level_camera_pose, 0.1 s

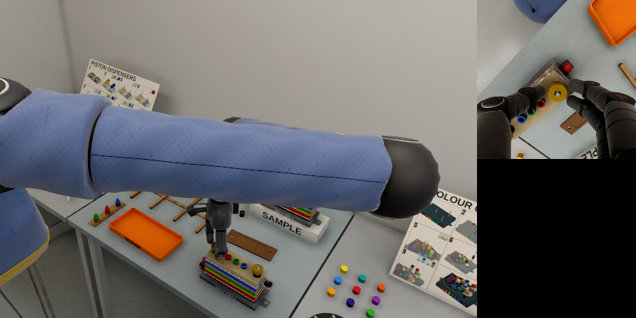R 0 825 778, -1 100 2, -18 -2 98, 34, tips 0 -29 176, 15 28 177, -15 28 178. Base. Camera 948, 4 56 83, 100 -7 0
R500706444499600502482498598034t500500500i500500500m500500500 B500500500

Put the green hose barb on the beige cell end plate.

R500706444499600502480498598034t500500501i500500501m500499499
